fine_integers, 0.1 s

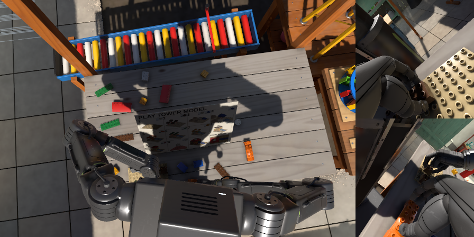R 77 -91 829, -1 1 -100, -18 98 1, 42, tips 13 12 104, 20 67 105, 5 67 105, -9 34 55, -18 33 50. L 57 136 791, -1 3 -100, 97 24 0, 26, tips 13 -19 104, 19 -58 106, 5 -59 105, -8 -35 48, -18 -34 43. Base. Camera 192 45 1933, 17 1 -98, 11 -99 1
7651,-9109,82863,2769,-31228,-135,4231,1268,1185,10438,1986,6663,10535,518,6688,10477,-853,3373,5543,-1765,3302,4994,5743,13593,79126,-19285,-24508,-246,2649,1251,-1943,10449,1945,-5838,10570,540,-5867,10482,-811,-3473,4762,-1811,-3405,4341,0,0,0

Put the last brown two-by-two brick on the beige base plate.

7645,-9127,82859,2769,-31228,-130,4264,1276,1206,10438,1966,6731,10534,514,6689,10475,-859,3376,5483,-1739,3304,5011,5802,13576,78823,-19287,-24517,-256,1135,1502,-4297,9648,1845,-4517,10148,472,-4785,10085,-814,-3529,4748,-1797,-3457,4342,-17,-10,0
